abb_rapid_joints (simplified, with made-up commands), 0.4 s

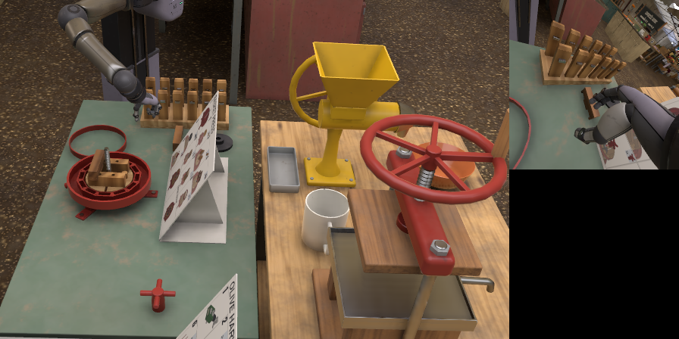R joints 98 104 62 91 -56 -76 -87, 283 -425 143, -18 2 -98, 37 93 -5, 48, tips 12 9 104, 20 69 105, 5 70 105, -8 34 55. Torso joints 828. Base. Camera 1346 -1772 1225, -35 72 -60, 88 47 6
MoveAbsJ [97.6,104.0,62.4,91.3,-56.2,-76.2,-87.5], v10, fine, tool0;
g_MoveTo 48.2;
Set_thumb [12.4,8.7,104.1];
Set_index [20.3,69.5,105.5];
Set_middle [5.2,69.6,105.3];
Set_ring [-8.2,33.7,55.3];
Set_torso [827.5];
Set_base [0.0,0.0,0.0];

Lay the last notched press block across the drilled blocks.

MoveAbsJ [97.2,86.6,58.4,95.3,-63.5,-88.9,-121.4], v200, fine, tool0;
g_MoveTo 49.4;
Set_thumb [12.5,8.2,104.1];
Set_index [20.3,70.6,105.5];
Set_middle [5.2,70.7,105.3];
Set_ring [-8.2,33.8,55.0];
Set_base [0.1,0.2,0.0];
